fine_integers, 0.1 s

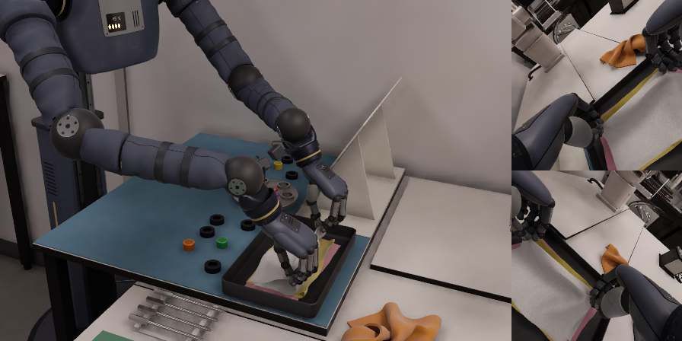R 671 -134 53, -10 5 -99, 92 40 -7, 0, tips 15 42 123, 21 56 125, 4 56 124, -12 51 121, -27 54 109. L 632 49 56, -7 -5 -100, -100 -6 7, 0, tips 15 -42 122, 21 -55 125, 4 -53 124, -12 -50 122, -28 -53 109. Base. Camera 1119 -927 670, -51 75 -41, 82 57 2
67070,-13367,5307,-16669,-25306,151,0,1517,4223,12276,2069,5627,12497,386,5551,12411,-1235,5131,12117,-2733,5373,10939,63188,4879,5618,22310,-20951,-271,0,1504,-4248,12238,2118,-5538,12465,381,-5338,12382,-1244,-5049,12164,-2803,-5283,10909,0,0,0

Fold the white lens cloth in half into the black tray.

67392,-13341,5037,-16680,-25327,207,0,1633,4782,12048,2032,5054,12291,393,5495,12442,-1236,5125,12119,-2741,5366,10940,63533,4932,5336,22288,-20931,-219,0,1649,-4788,12050,2072,-5051,12283,386,-5284,12353,-1245,-5043,12165,-2797,-5279,10910,4,0,-2
